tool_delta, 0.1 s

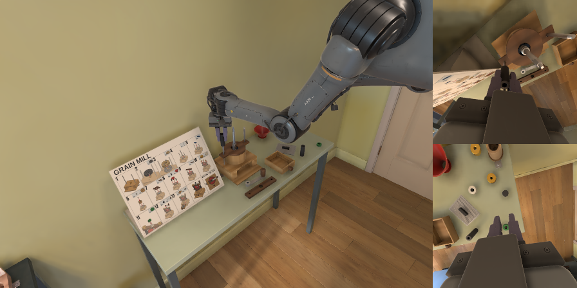R 442 765 1217, -15 97 21, 81 0 59, 19. L -35 692 983, 0 100 0, 100 0 -10, 19. Base. Camera 908, -5 59 80, 100 9 0

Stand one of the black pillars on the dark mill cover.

R500500500 L500500527500500500490 B500500500
